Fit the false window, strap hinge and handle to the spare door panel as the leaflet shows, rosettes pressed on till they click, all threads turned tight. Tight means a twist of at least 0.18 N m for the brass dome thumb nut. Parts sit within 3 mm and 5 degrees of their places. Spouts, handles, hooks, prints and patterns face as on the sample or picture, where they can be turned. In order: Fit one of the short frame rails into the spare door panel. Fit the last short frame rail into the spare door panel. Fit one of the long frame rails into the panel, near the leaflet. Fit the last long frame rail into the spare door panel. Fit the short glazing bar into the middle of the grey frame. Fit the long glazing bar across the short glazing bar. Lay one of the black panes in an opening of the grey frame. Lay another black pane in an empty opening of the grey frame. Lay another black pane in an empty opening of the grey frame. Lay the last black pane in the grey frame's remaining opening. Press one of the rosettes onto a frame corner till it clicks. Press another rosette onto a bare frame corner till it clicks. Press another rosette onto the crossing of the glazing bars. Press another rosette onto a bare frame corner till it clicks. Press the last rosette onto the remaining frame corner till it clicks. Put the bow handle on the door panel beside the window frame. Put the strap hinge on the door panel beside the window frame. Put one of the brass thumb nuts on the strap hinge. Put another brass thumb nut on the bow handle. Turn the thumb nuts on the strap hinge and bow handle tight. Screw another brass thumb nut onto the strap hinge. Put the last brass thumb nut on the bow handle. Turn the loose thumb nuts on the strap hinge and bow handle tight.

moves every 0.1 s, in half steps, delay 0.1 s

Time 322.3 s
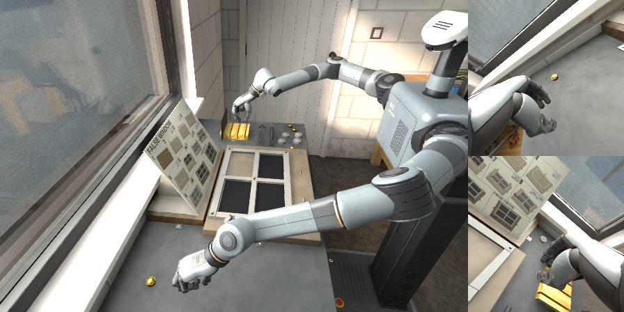C535 R509646549503600500401503514018t517530623i525564625m506564625r487540567e620594569 L473673351498600500599502513033t517478623i526428625m506429625r487460567e581590348

R520492601
R520496601500500503500
R518498594
R515504576501500501500
R510506552501500501500
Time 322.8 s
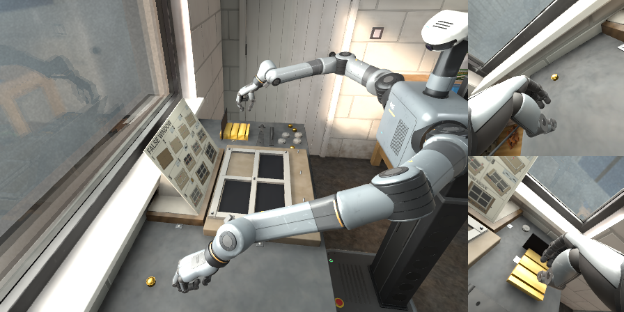C535 R514645574500600501401500513018t517530623i525564625m506564625r487540567e628592572 L473673351498600500599502513033t517478623i526428625m506429625r487460567e581590348

R504504525
hold
hold
hold
hold
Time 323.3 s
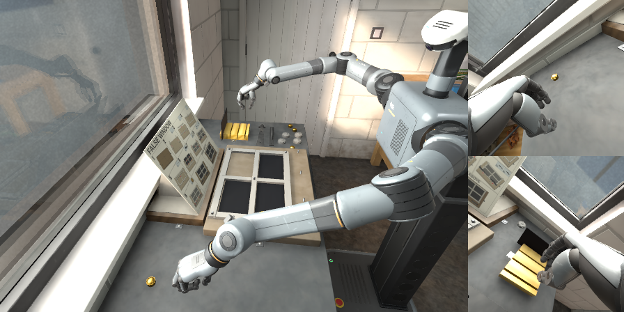C535 R515646578500600501401500513018t517530623i525564625m506564625r487540567e629592572 L473673351498600500599502513033t517478623i526428625m506429625r487460567e581590348

R500502497
hold
hold
hold
B504500500
B515500500
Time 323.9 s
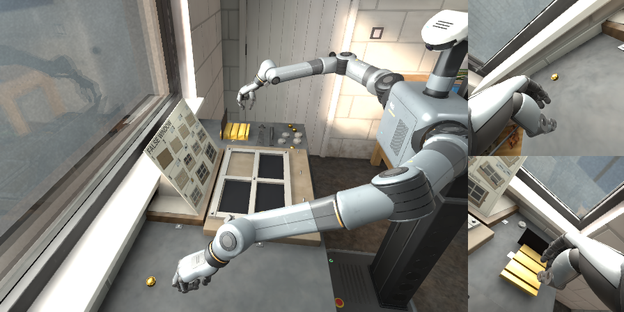C535 R515646577500600501401500513018t517530623i525564625m506564625r487540567e628592572 L472673351498600500599502513033t517478623i526428625m506429625r487460567e580590348

B530500500
B542500499
B548500499
B547500499
B540500500
